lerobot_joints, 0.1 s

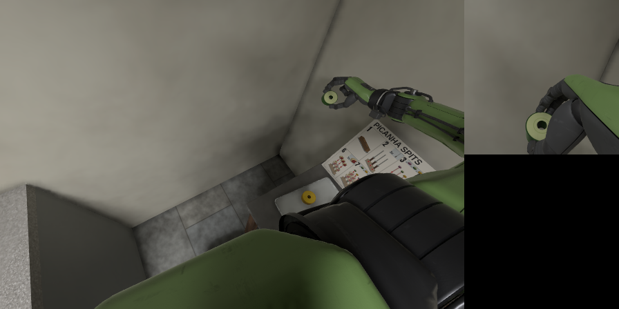R joints -25 76 70 30 89, 463 -562 362, 48 27 -84, 88 -9 47, 43, tips 15 19 124, 23 75 125, 6 78 125, -10 43 56. Torso joints 875. Base. Camera 111 -27 893, 46 -20 -87, -40 -92 0
{"j1.pos": -25.4, "j2.pos": 75.8, "j3.pos": 70.0, "j4.pos": 29.7, "j5.pos": 89.2, "grip.pos": 44, "thumb_x.pos": 15.0, "thumb_y.pos": 19.1, "thumb_z.pos": 123.7, "index_x.pos": 23.2, "index_y.pos": 75.5, "index_z.pos": 125.3, "middle_x.pos": 5.7, "middle_y.pos": 78.1, "middle_z.pos": 124.9, "ring_x.pos": -10.0, "ring_y.pos": 42.5, "ring_z.pos": 56.3, "t1.pos": 874.9, "forward.pos": 0.0, "left.pos": 0.0, "turn_left.pos": 0.0}

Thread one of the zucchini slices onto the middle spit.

{"j1.pos": -25.4, "j2.pos": 75.7, "j3.pos": 70.0, "j4.pos": 29.6, "j5.pos": 89.2, "grip.pos": 29, "thumb_x.pos": 15.2, "thumb_y.pos": 25.2, "thumb_z.pos": 122.7, "index_x.pos": 22.8, "index_y.pos": 73.1, "index_z.pos": 124.9, "middle_x.pos": 5.7, "middle_y.pos": 72.9, "middle_z.pos": 123.8, "ring_x.pos": -10.0, "ring_y.pos": 42.6, "ring_z.pos": 56.2, "t1.pos": 874.9, "forward.pos": 0.0, "left.pos": 0.0, "turn_left.pos": -0.2}
